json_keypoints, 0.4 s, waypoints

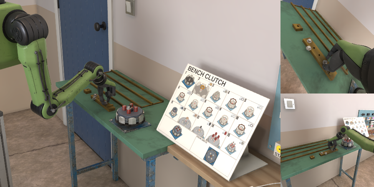R 501 -108 30, 0 0 -100, 99 15 0, 11, tips 15 29 124, 15 66 125, 6 43 74, -10 40 66. Base. Camera -763 -1397 844, 70 59 -40, 65 -76 1
{"arm": {"points": [501.4, -108.5, 150.4, 486.0, -110.5, 30.5, 516.5, -105.8, 30.4], "thumb": [15.2, 28.5, 124.0], "index": [15.0, 65.7, 125.1], "middle": [6.1, 43.1, 74.3], "ring": [-10.0, 40.5, 65.6]}, "base": [0.0, 0.0, 0.000]}

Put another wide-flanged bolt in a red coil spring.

{"arm": {"points": [501.3, -108.5, 149.8, 491.4, -109.8, 29.8, 511.2, -106.8, 29.8], "thumb": [15.2, 37.5, 122.0], "index": [16.0, 56.9, 123.2], "middle": [6.1, 43.1, 71.3], "ring": [-10.0, 40.5, 62.6]}}
